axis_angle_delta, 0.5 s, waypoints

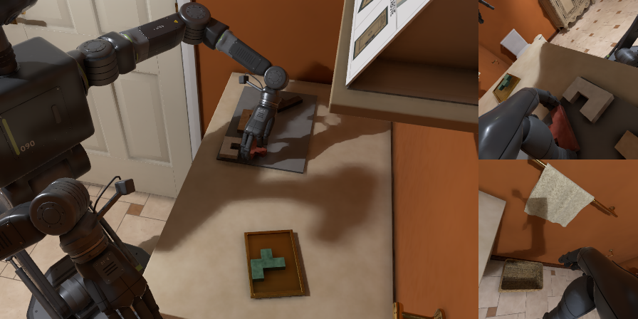R 598 -138 258, 0 0 -100, 100 0 0, 96, tips 15 -12 123, 21 106 124, 4 106 125, -13 107 122, -28 104 102. L 330 506 27, 0 -2 -100, -21 98 -2, 77, tips 15 -2 125, 23 -94 126, 6 -94 125, -9 -40 60, -21 -40 55. Base. Camera 984 -307 970, -48 54 -69, 75 66 0

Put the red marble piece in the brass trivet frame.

right position: 0.0 0.0 0.0; rotation: 0.66 -0.75 0.03 0.1
left position: 0.6 -0.5 2.6; rotation: 0.12 -0.15 0.98 2.0; gripper: 6.2; thumb: 0.2 -3.2 -0.2; index: -0.1 1.5 0.1; middle: 0.0 1.7 -0.1; ring: -0.1 -0.1 -0.3; little: 0.0 -0.2 -0.3
base: 0.0 0.0 0.0
